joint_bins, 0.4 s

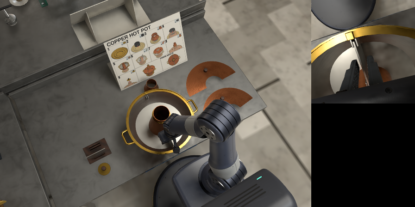R joints -21 27 125 0 28 20, 311 98 898, 0 0 -100, -1 100 0, 18. Torso joints 541. Base. Camera 56 339 2195, 32 -19 -93, -45 -89 3

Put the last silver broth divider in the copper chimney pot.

128 122 128 128 134 128 42 128 128 128 128
